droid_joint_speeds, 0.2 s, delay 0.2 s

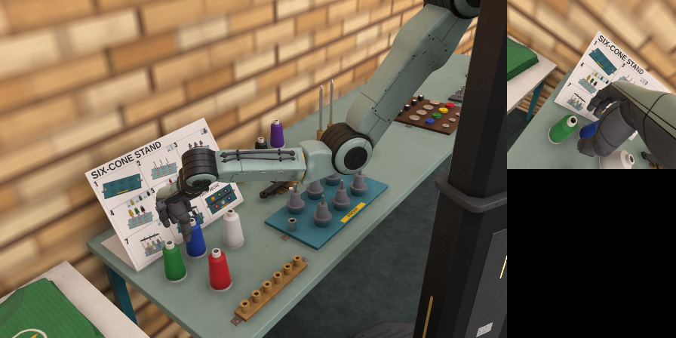R joints -85 32 70 -36 -87 66, 246 638 969, 3 0 -100, 96 28 3, 62, tips 19 15 149, 31 96 150, 8 97 150, -13 48 79. Torso joints 774. Base. Camera -668 752 1667, 80 -29 -52, -38 -92 -7

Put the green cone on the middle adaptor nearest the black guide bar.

[-0.02, 0.11, -0.18, -0.01, 0.05, 0.06, 0.46, 0.000, 0.000, 0.000, 0.000, 0.000, 0.000, 0.000, 0.000, 0.000, 0.000, 0.000, 0.000, 0.000, 0.000, 0.000, 0.00]
